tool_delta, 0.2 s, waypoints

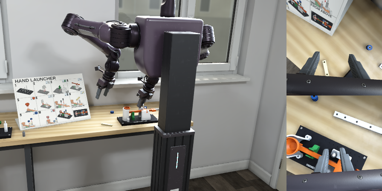R 12 610 1750, -31 91 27, 64 -1 77, 23. L -228 537 1680, -31 93 20, 53 0 85, 63. Base. Camera 709, 1 30 95, 100 -5 0

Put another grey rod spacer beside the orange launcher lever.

R505500490500500500500 L503490504501500498497 B500500500
